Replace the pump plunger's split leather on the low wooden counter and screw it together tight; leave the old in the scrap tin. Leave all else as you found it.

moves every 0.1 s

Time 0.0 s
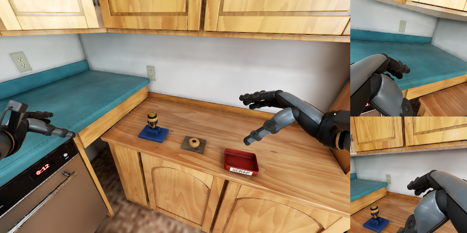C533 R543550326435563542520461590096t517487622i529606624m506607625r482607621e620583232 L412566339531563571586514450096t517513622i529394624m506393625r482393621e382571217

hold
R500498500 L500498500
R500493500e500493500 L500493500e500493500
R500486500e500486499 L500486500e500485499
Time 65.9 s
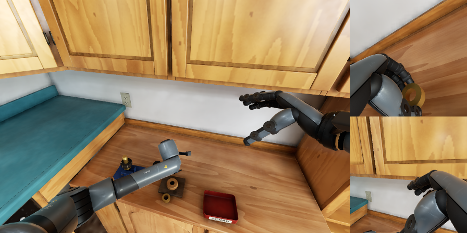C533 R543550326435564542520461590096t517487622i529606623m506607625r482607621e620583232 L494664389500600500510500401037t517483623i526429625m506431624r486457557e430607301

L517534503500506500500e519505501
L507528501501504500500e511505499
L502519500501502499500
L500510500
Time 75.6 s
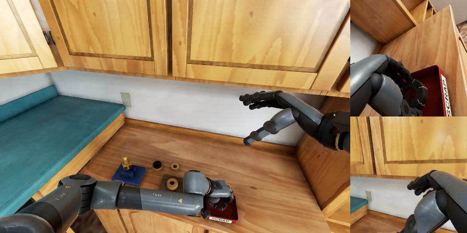C533 R543550326435563542520461590096t517487622i529606623m506607625r482607621e620583232 L546662335510599509405513472049t516488624i526421625m506423625r486457556e431601307

L505514505490500511500e525485518
L504519503494501507500
L502525502
L500522501
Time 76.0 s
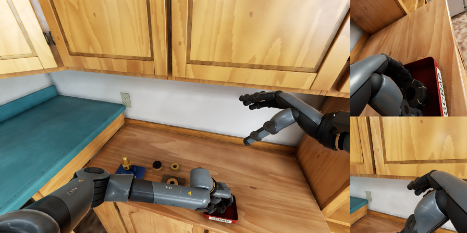C533 R543550326435563542520461590096t517487622i529606623m506607625r482607621e620583232 L548672336500600500404500473049t516488624i526421625m506423625r486457556e440599311

L500515500
hold
L500502500
hold
hold
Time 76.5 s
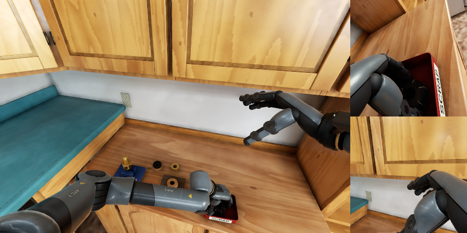C533 R543550326435563542520461590096t517487622i529606623m506607625r482607621e620583232 L548675336500600500404500473049t516488624i526421625m506423625r486457556e441600310

Lt502489499i500505499m500505499
L499500500t501496500i500502500m500502500
Lt500501500i500499500m500499500
L500498500t499501500i500499500
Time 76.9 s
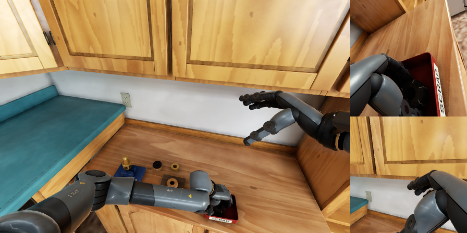C533 R543550326435563542520461590096t517487622i529606623m506607625r482607621e620583232 L548674336500600500404500473052t516490624i527420625m506422625r486457556e441600310

L500493500t499502500i500498500m500498500
L500488500t500502500i500498500m500497500
L500482500t500503500i500497500m500497500
L498479500501499500500i500497500m500495500r500501502
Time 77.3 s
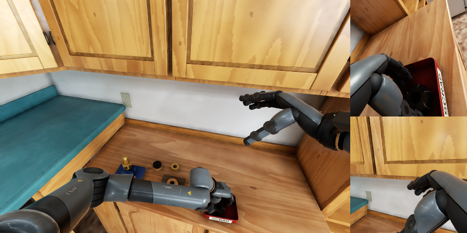C533 R543550326435563542520461590096t517487622i529606623m506607625r482607621e620583232 L548668336500600500404500472057t516492624i527417625m506419625r486457556e439599311

L489480504503494498500t501504500i501494500m500492500r500501505
L476484507506489495500t501502500r500501505
L462489512507489495500r500501505
L452495516506490496500r500501505
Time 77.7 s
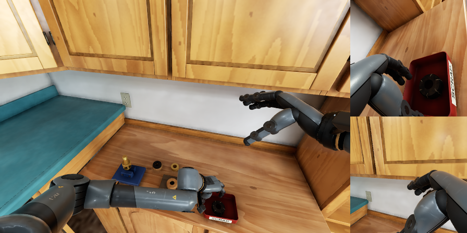C533 R543550326435563542520461590096t517487622i529606623m506607625r482607621e620583232 L538662340505600508408507461066t517494624i527412625m506412625r487458562e427600307

L448499519506490495500r500501505e455497479
L448501519506490495500e457496475
L448502518506490496500
L448502518506489496500
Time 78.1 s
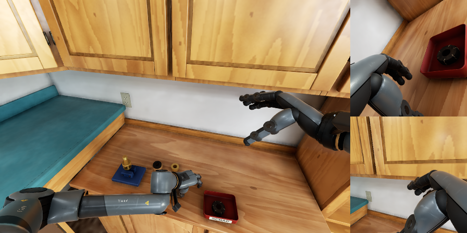C533 R543550326435563542520461590096t517487622i529606623m506607625r482607621e620583232 L516662348510598518416518449066t517494624i527412625m506412625r487459567e409599296

L448502518507489495500
L451502517507489495500
L460502514505491497500
L473501510504494498500
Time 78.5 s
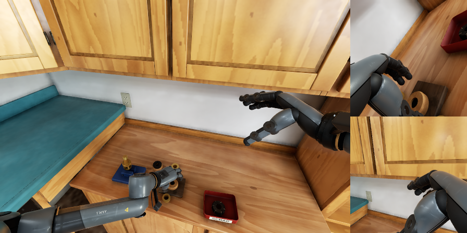C533 R543550326435563542520461590096t517487622i529606623m506607625r482607621e621583232 L494662356512595529427528438066t517494624i527412625m506412625r487459567e399600282

L486501505
hold
hold
hold
L503503505494500502500
